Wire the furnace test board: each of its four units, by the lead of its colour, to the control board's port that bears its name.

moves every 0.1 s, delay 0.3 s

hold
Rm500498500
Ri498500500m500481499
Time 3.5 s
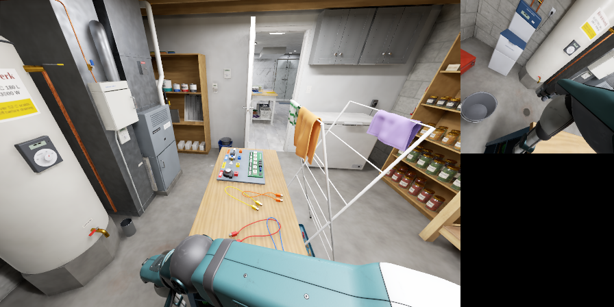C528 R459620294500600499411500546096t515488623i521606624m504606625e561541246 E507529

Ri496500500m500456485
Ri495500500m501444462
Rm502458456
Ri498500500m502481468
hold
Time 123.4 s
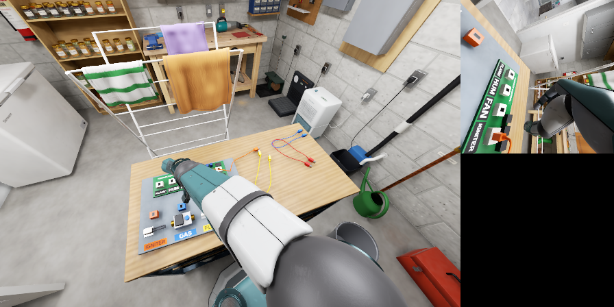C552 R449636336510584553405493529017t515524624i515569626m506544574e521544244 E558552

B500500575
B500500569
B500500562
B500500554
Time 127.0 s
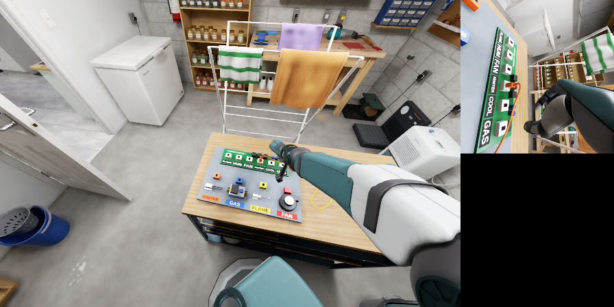C552 R558637356542585531451493587017t515524624i515569626m506544574e550539246 E558552

R565500510500511500500
R564502510500511500500
R562511510500510500500
R559522509500509500500
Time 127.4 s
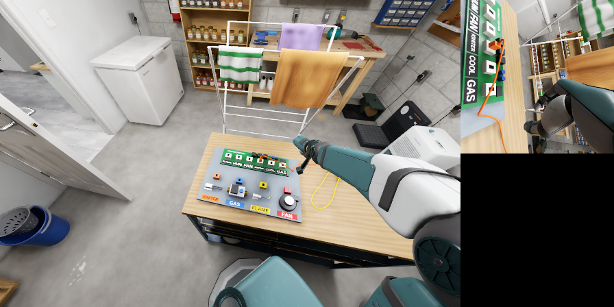C552 R585637361546586523466493594017t515524624i515569626m506544574e557542251 E558552

R552533508500507499500
R545540507500506499500
R535538505501505500500
R526531504501504500500
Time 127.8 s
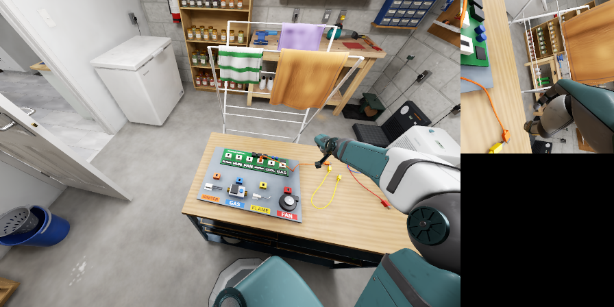C552 R613643365549586515482494598017t515524624i515569626m506544574e569551262 E558552

R515517502
hold
hold
hold
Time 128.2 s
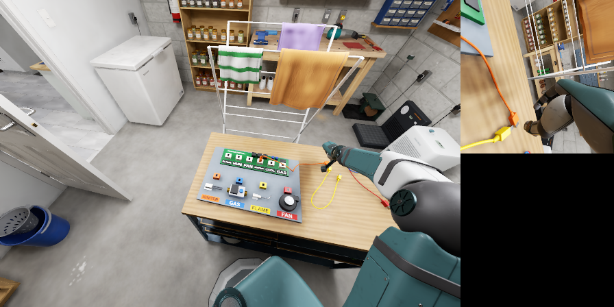C552 R626657367550586511489493599017t515524624i515569626m506544574e576560269 E558552

R496509500501504506500t500501500i500498500
R493518500502509511500t500505499i500494499m500500499
R494523500502508509500t500501500i500499500m499500500
R498522500501504505500t500501500i500499500m500499500
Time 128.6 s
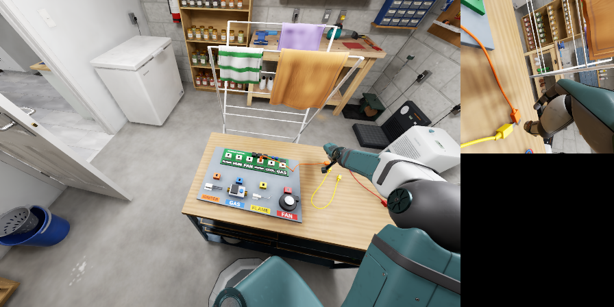C552 R627658367550586512489493599017t515524624i515569626m506544574e576560269 E558552

R502516500500502502500i500502500m500500501
R506510500
hold
R502503499
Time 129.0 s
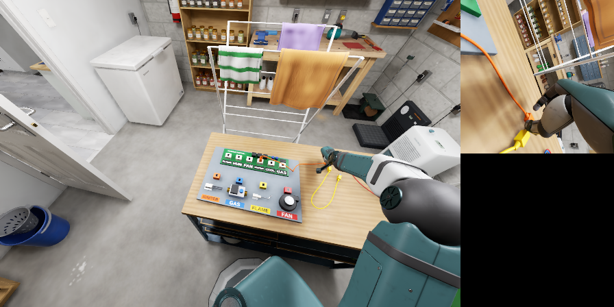C552 R624666367541591509499490600014t515526624i516566625m506544574e577564272 E558552

R501503500500500500500
Rt500504500i499496500
hold
Ri500496500
